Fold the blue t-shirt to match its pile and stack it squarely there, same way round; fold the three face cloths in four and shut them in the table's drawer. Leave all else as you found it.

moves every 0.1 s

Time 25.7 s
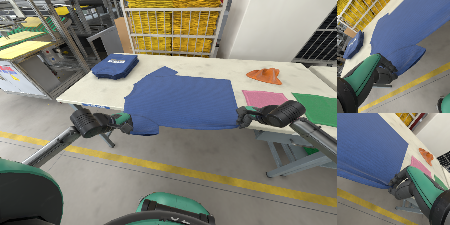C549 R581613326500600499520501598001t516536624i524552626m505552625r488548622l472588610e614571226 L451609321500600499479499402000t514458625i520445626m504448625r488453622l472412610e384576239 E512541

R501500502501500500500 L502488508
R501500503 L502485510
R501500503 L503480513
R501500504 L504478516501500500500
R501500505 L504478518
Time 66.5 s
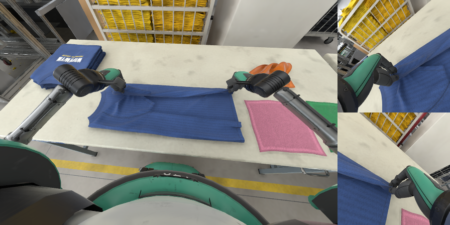C560 R574608342502599517510483598000t515538625i522552626m505551626r488547622l472549609e613570236 L447595336502599517490517402000t516463625i522448626m506451626r488453622l473451609e386575245 E506553

R500504497502500500500 L498522487501500500500
R499504497502500500500 L499523489502500500500
R500504497 L499521491
R500504498501500500500 L500519493501500500500
R500504499 L500515496501500500500
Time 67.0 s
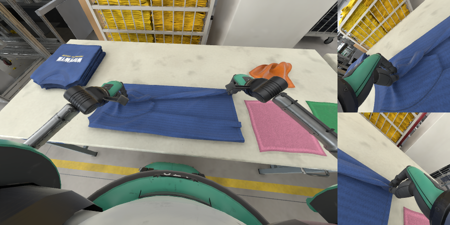C560 R573610341502598520510480597000t515538625i522552626m505551626r488547622l472549609e613570234 L446606331502598519490519402000t516463625i522448626m506451626r488453622l473451609e386576235 E506553

R500503500501500500500 L500511498
hold
hold
L500500500
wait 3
R500500497 L500500499501500500500
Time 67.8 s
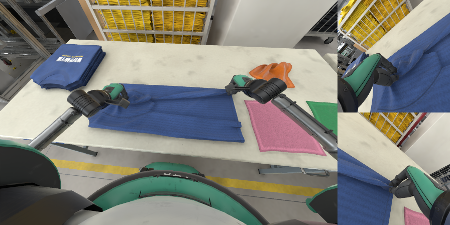C560 R573611341502598521510479597000t515538625i522552626m505551626r488547622l472549609e613571233 L446608331502598520490520402000t516463625i522448626m506451626r488453622l473451609e386576233 E506553

R499501494500501499500 L500500498
R499502493 L499501497
R499502493 L499501497
L499501498501501500500
hold
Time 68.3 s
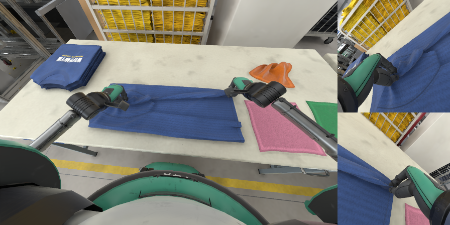C560 R573611338503598521511479597000t515538625i522552626m505551626r488547622l472549609e614570232 L446609330503598521489521403000t516463625i522448626m506451626r488453622l473451609e386576231 E506553

L500499500500500500500
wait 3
L500500500
hold
Rt504535483 Lt503466484
R500500498499500500500t503523489i498489495m499499497r499507501l498507501 L500500499499500500500t502478490i499507497m499503497r499493501l498494501
R499500497498500500500t501499498i499509500m498514501r499520502l498517502 L500500497498500500500t500502498i499490499m498489500r499481501l497480501
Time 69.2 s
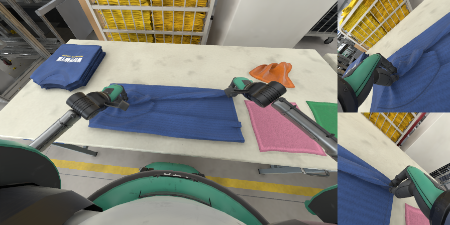C560 R573611338503598520511480597000t515538625i522552626m505552625r487548622l472550610e614570232 L446609330503598520490521403000t516463625i522448626m505450626r487452622l472450610e386576231 E506553

R499500497498500500500t500481500i499522500m499519501r499529501l499524501 L500500496497500501500t499519500i499480500m499475499r499473500l499473500
R499500497498500501500t500477500i500521500m499522500r500521500l502522499 L500500496497500501500t499524500i499476499m499475500r500478500l501479499
R499500497497500501500t500478500i500517499m500515499r501509498 L500499497497500500500t499520501m500484499r501489499
R499500496497499500500t500491500m500507499r501504498l502507498 L499499497497500500500t500507500i500492499m500494499r501495499l502494499
R499500496497499500500t500498500 L499500496497500500500i500499500
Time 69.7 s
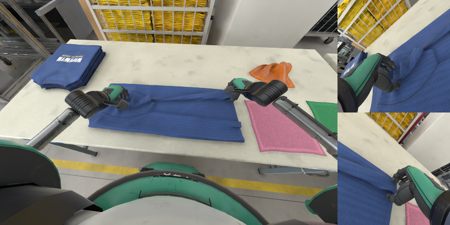C560 R572612336502599516511484598045t515516624i521576625m504576625r487575622l473578609e614570232 L446609328502599515490515402045t515484624i521423625m504424625r487425622l472423609e385575233 E506553

R500500497497500500500t500501500 L500500496497500501500l501498500
R500500497497500501500 L500500496497500501500
R499501497t500501500 L500499497497500500500
R499501496498500500500e502496502 L500499497497500500500
R499500496497500500500 L500500497497500500500
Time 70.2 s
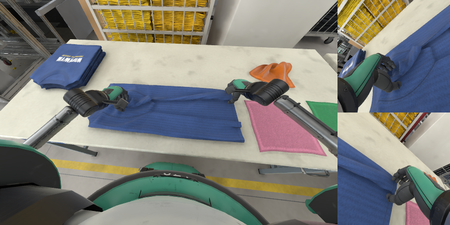C560 R572612334501599511510489599045t515517624i521577625m504577625r487577621l473579609e615569232 L446609326501599510490510401044t515483624i521424625m504424625r487423622l473421609e385574234 E506553

R500500497497500500500 L500500497497500500500
R500500497497500501500 L499500497
hold
R500499499 L500500499499500501500
hold
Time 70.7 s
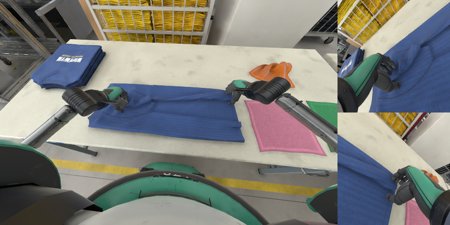C560 R572612333500600507511493599045t515517624i521577625m504577625r487577621l473579609e615568233 L445609324501600507490507401044t515483624i521424625m504424625r487423622l473421609e385574234 E506553

hold
hold
hold
R499500500498500500500 L500499499498500500500
R499500500496500500500 L500499499496501500500
R499500499494500500500 L501499498493501500500
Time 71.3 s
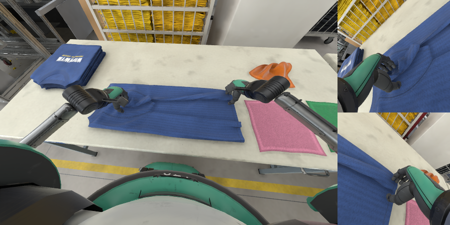C560 R572612333500600505511495599045t515517624i521577625m504577625r487577621l473579609e615568234 L445609324500600504489504401044t515483624i521424625m504424625r487423622l473421609e384574236 E506553

R499501497492500501500 L502500497490500500500
R498501494490499501500 L502499493488500501500
R498500490490499501500 L502500489488500501500
R498499487492500500500 L501499486490500501500
R498499486494500500500 L501500485492500500500
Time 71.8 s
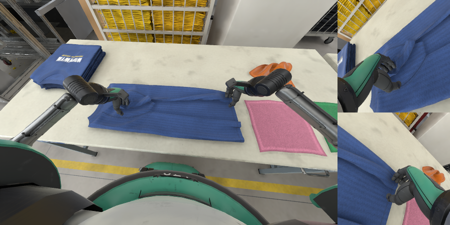C560 R571613328499599490510510599045t515517624i521577625m504577625r487577621l473579609e614568237 L446609319499599485489485402044t515483624i521424625m504423625r487423622l473421609e385574242 E506553

R498500485 L501499485494500500500
R498500485498500501500 L500500484495500501500
R499500485 L499500484495500501500
R499500486 L499500484495500500500
R499500485i500499500 L498499485495500500500
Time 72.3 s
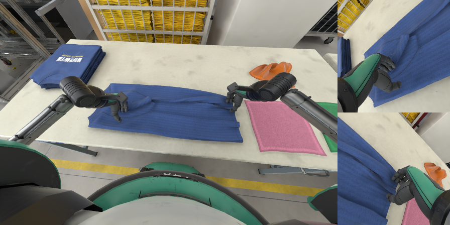C560 R570612321498599486510514599045t515517624i521577625m504576625r487577621l473579609e617565233 L446609311498597476489476403044t515483624i521424625m504423625r487423622l473421609e384572240 E506553

R499500485 L498499485495500501500
R499500487 L498499486496500501500e496493496
R499500489 L499500487497500500500e496494495
R499500492 L499500490498500500500
R499501494 L499500493498500500500
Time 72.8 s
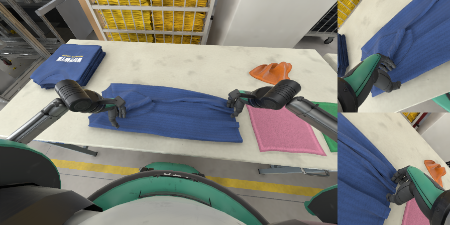C560 R569612315498599486510514599044t515517624i521576625m504576625r487577621l473579609e619561229 L445609304498595470490470405044t515483624i521424625m504423625r487423622l473421609e382570238 E506553

R500500497
hold
hold
hold
hold
R500500502
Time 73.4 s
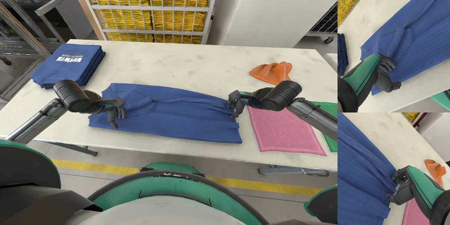C560 R569612314498599486510514599044t515517624i521576625m504576625r487577621l473579609e620561228 L445608303497595469490469405044t515483624i521424625m504423625r487423622l473421609e382570237 E506553

R501500505500500499500m500500501
R501500508i501500501
R501501511
R502501513i500501500
R503500515
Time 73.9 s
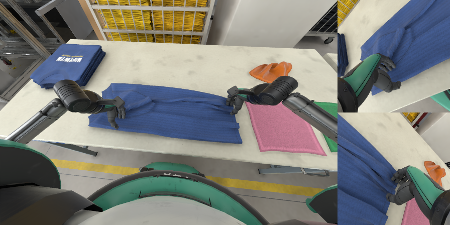C560 R570613319499599486510514599043t515517624i521576626m504576626r487577621l473579609e618564231 L445608303497595469490469405044t515483624i521424625m504423625r487423622l473421609e382570237 E506553

R502500516
R502500516m500502500
R502500516
R502500516
R502500516
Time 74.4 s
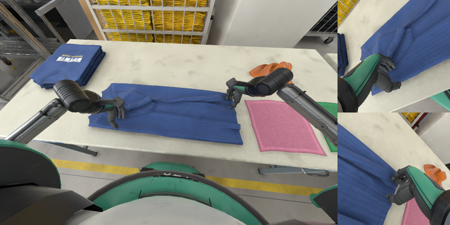C560 R571612328499599486510514599044t515517624i521576625m504576625r487577621l473579609e614568237 L445608303497595469490469405044t515483624i521424625m504423625r487423622l473421609e382570237 E506553

R502500515
R502500514m500501500
R502500512
R502500509
R501500507
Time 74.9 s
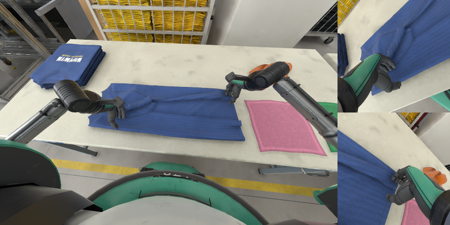C560 R572613334499599486510514599044t515517624i521576625m504577625r487577621l473579609e612570242 L445608303497595469490469405044t515483624i521424625m504423625r487423622l473421609e382570237 E506553

hold
hold
hold
hold
R500497500t500502500i500499500m500499500r500495500l500496500 L501497501498500501500t500498500i500501500r500502500l500502500
R500492500499501501500t500507500i500497500m500498500r500494500l500494500 L501493502495500501500t500493499i500503500m500501500
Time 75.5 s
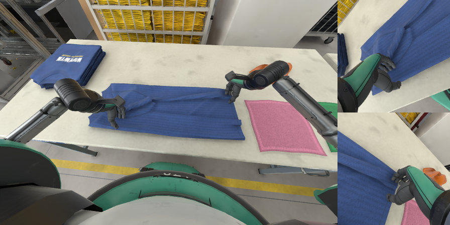C560 R572612334499599486510514599043t515518624i521576625m504576625r487575621l473577609e611570243 L445608303497595468490467406043t515482624i521424625m504424625r488424622l473422609e382570238 E506553

R501485501t500502500i500499500m500499500r500497500l500497500 L501487505491500501500t500498500i500501500m500500501
R499478502500499501500t500506500i500497500m500498500r500497500l500497500 L502482508489501501500t500495499i500503499m500502500
R493472506501494500500t500498500i500501500m500499500r500503500l500503500 L507478516494505501500t500502500i501500500e508500538
R485469509502489500500 L512477522500511500500i500499500e505493538
R479474511502486500500i500501500 L514480524504515500500e506494532
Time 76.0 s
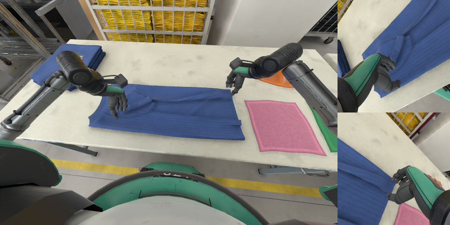C560 R568599337500599488501512599039t515520624i521575625m504574625r487575621l473576609e611568247 L448598310491591460481459411039t515480624i521426625m504425625r488425622l473423609e385570254 E506553

R476481512502484500500 L515485521505516499500e509499525
R475486513502483500500 L516489517505517498500
R475490512503483501500 L516493513505517497500
R475494512503483501500 L517496508505517497500
R475497512502483501500 L517498504505517497500
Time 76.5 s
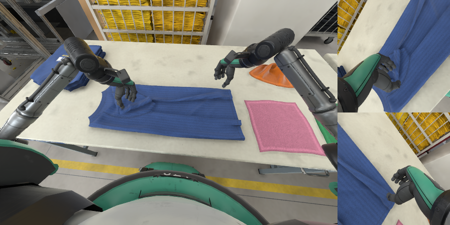C560 R556594344503600492471509595040t515519624i521575625m504574625r487575621l473577609e606569256 L456594318484594471454467417040t515480624i521425625m504425625r488425622l473423609e389571264 E506553

R474498513502483501500 L517498502505517497500
R474498513502483501500 L517498501504517497500
R475499513502483501500 L517498501504517497500
R475499513502483501500 L517498501504517496500
R474498513501483501500 L518499501503517496500
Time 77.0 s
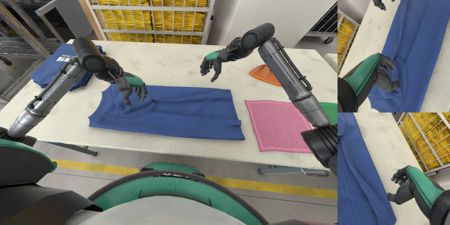C560 R543594351503600495444506583040t515519624i521575625m504574625r487575621l473577609e598570265 L465593319482597484429476433040t515481624i521425625m504425625r488425622l473423609e392572266 E506553

R474498512501483501500 L518499501503517496500
R475499513501483502500 L518499500503517496500
R475499513502483502500 L518499500503516495500
R474498513502483501500 L519499500502516495500
R473499512501483501500 L519499499502517495500
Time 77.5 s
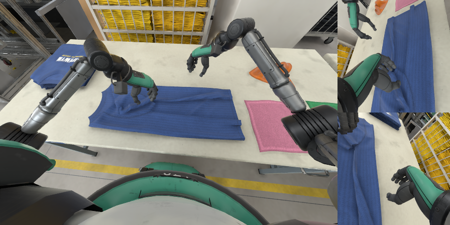C560 R530593358503600498421503562040t515519624i521575625m504574625r487575621l473577609e589568275 L475593319486599493411484457040t515481624i521425625m504425625r488425622l473423609e396574270 E506553

R473499512501483501500 L519499499502517495500
R474499513501484502500 L519499499502517495500
R474499513501484501500 L521499499502517495500
R474500513500483501500 L521499499501517495500
R474499513500483501500 L521499498500517495500
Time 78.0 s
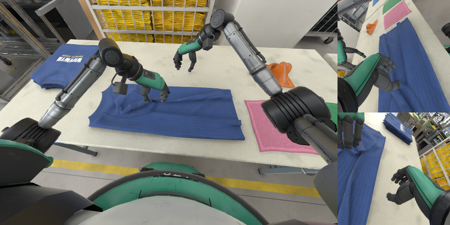C560 R516593365501600498407502536040t515519624i521575625m504574625r487575621l473577609e575563286 L485593319493600499401493486040t515481624i521425625m504425625r488425622l473423609e402577274 E506553

R474499513501484501500 L521500498500517495500
R475499512501485501500 L519500498501515496500
R478500510501487501500 L517500498500513496500
R484500507500490500500 L513499498500510497500
R489500505500493500500 L509500499500507498500
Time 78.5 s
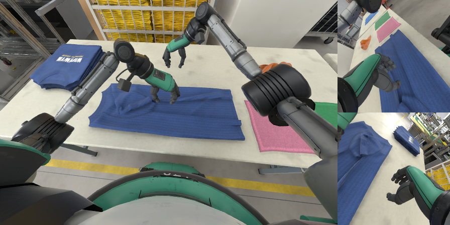C560 R506593370501600499401501514040t515519624i521575625m504574625r487575621l473577609e559553293 L494593318499600500400499509040t515481624i521425625m504425625r488425622l473423609e409579279 E506553

R494499502 L505500500500504499500
hold
hold
hold
L500499499 B500502500
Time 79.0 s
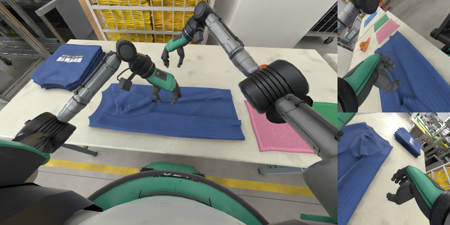C560 R505593371500600499401500512040t515519624i521575625m504574625r487575621l473577609e556551294 L495593318500600500401500511040t515481624i521425625m504425625r488425622l473423609e410579280 E506553

B498507500
B496514500
B494523500
B492530501
B490537501
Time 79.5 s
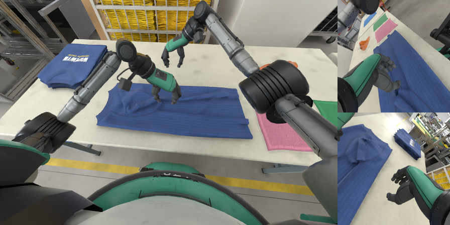C560 R505593371500600499401500512040t515519624i521575625m504574625r487575621l473577609e558551294 L495593318500600500401500511040t515481624i521425625m504425625r488425622l473423609e412579280 E506553

B489543501
B488548500
B487551500
B486554500
B485556501
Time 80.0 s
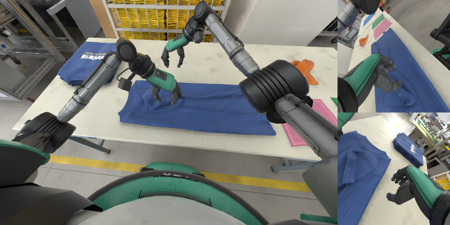C560 R505593371500600499401500512040t515519624i521575625m504574625r487575621l473577609e559551294 L495593318500600500401500511040t515481624i521425625m504425625r488425622l473423609e413579280 E506553

B485556501
B486555501
B486553501
B487550501
B488545500
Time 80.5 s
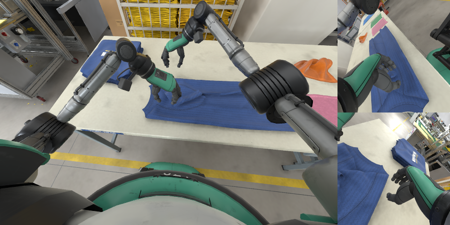C560 R505593371501600499401501512040t515519624i521575625m504574625r487575621l473577609e559551294 L495593318500600500401500511040t515481624i521425625m504425625r488425622l473423609e413579280 E506553

B490540500
B491534501
L502500500500500500500 B493528501
B495520500
B497512500
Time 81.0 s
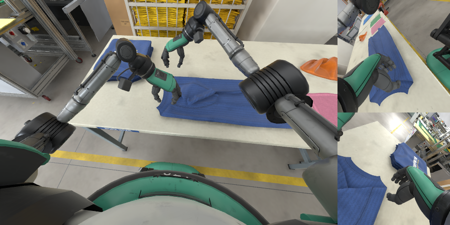C560 R505593371501600499401501512040t515519624i521575625m504574625r487575621l473577609e558551294 L496593318500600500401500511040t515481624i521425625m504425625r488425622l473423609e411579280 E506553

hold
hold
hold
hold
hold
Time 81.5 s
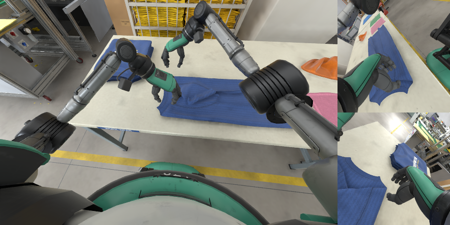C560 R505593371500600499401500512040t515519624i521575625m504574625r487575621l473577609e556551294 L495593318500600500401500511040t515481624i521425625m504425625r488425622l473423609e410579279 E506553

R499502499 L499502499
R500506498 L500506499500500499500
R501511498 L501510498
R500515497 L501514498500500499500
R499519497501499499500 L500517498500500499500
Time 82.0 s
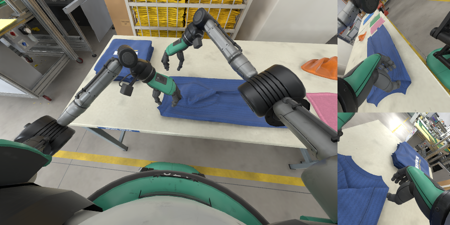C560 R504598370500600499401500512040t515519624i521575625m504574625r487575621l473577609e556553293 L496598317501600500401501511040t515481624i521425625m504425625r488425622l473423609e409580277 E506553

R499521497 L499520498500500499500
R499522498 L500521498
R500521499 L500521499500500499500
R500520499 L500519500
R500517499 L500517500
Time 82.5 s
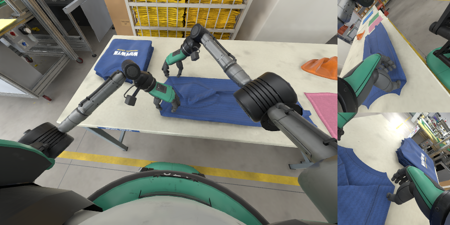C560 R504609369501600500401501511040t515519624i521575625m504574625r487575621l473577609e555557292 L495608317503600500401503511040t515481624i521425625m504425625r488425622l473423609e408583273 E506553

R499512500 L500513499
R500509500 L500509499
L500505500
hold
hold
hold
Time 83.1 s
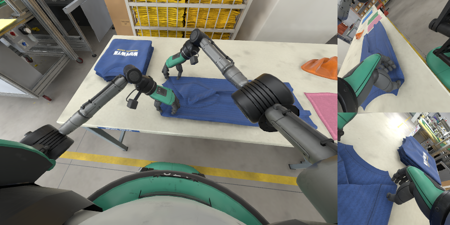C560 R504612369501600500401501511040t515519624i521575625m504574625r487575621l473577609e554558291 L495611317503600500401503511040t515481624i521425625m504425625r488425622l473423609e408583272 E506553

hold
hold
L501499500
hold
L500499499
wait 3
R500500500
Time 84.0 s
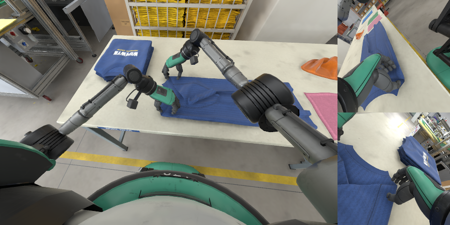C560 R504612369501600500401501511040t515519624i521575625m504574625r487575621l473577609e554558291 L496611317503600500401503511040t515481624i521425625m504425625r488425622l473423609e408583272 E506553

R500501500 L500501500
R500502500 L500502500
R500503500 L500503500
R500504499 L501503500
R499504499 L501503500
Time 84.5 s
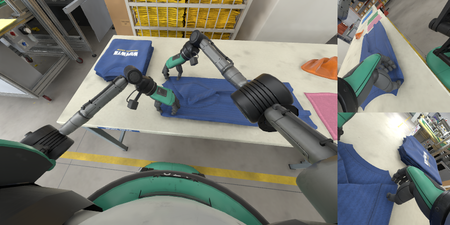C560 R504614369501600500401501511040t515519624i521575625m504574625r487575621l473577609e554558291 L496612317503600500401503511040t515481624i521425625m504425625r488425622l473423609e408584271 E506553

R500503500 L500503500
R500503500 L500503500
R500503500 L500503500
R500504500 L500503499i500501500
R500503500
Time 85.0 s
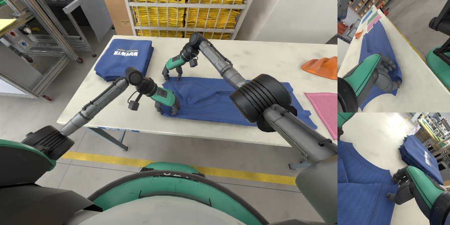C560 R504615369501600500401501511040t515519624i521575625m504574625r487575621l473577609e553558292 L496614317503600500401503511040t515481624i521425625m504426625r488425622l473423609e408584271 E506553

R500504500 L500502500m500499501
Li501500501
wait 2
L499503500
hold
Rt500503500i500497500m500497500r500497500l500496500 Lt500498501i500505500m500502501r500503500l500502500
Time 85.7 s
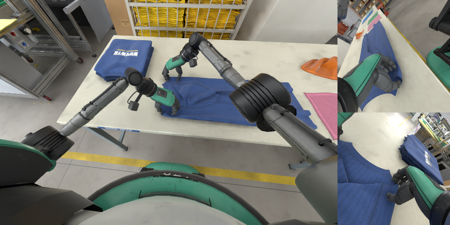C560 R504615370502600500401502511040t515519624i521575625m504574625r487575621l473577609e553558292 L496614317504600500401504511040t515481624i521426626m504426625r488425622l473423609e408584271 E506553

R500503500t500505500i500495500m500495500r500495500l500494500 Lt500496500i500507499m500505500r500505500l500504500
Rl500494500 Li500507499r500505500l500504500
Ri500495500m500495500r500495500l500494500 Lt500495500i500507500m500505500r500505500l500504500
Rt500504500i500495500m500495500r500495500l500495500 Li500505500m500505500r500505500l500505500
Rt500504500i500495500m500495500r500495500l500495500 Lt500497500i500505500r500505500
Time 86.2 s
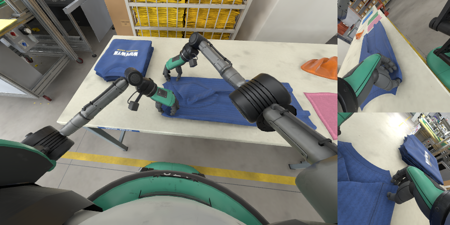C560 R504615370502600500401502511030t515522624i521567625m504566625r487567621l472568609e552558292 L496614317504600500401504511027t515475624i521433626m504433625r488433622l472430609e408584271 E506553

R500504500t500505500i500495500m500495500r500495500l500496500 Lt500496500i500507499m500505500r500505500l500505500
Rt500505500i500495500m500495500r500495500l500496500 Lt500496500m500505500r500505500l500505500
Rt500506500i500495500m500495500r500495500l500496500 Lt500496500i500506500r500505500l500505500
Rt500506500i500495500m500495500r500495500l500496500 Lt500495500i500505500m500504500r500505500l500505500
R500503500t500507500i500494500m500495500r500495500l500496500 Lt500495500i500505500m500504500r500505500l500506500
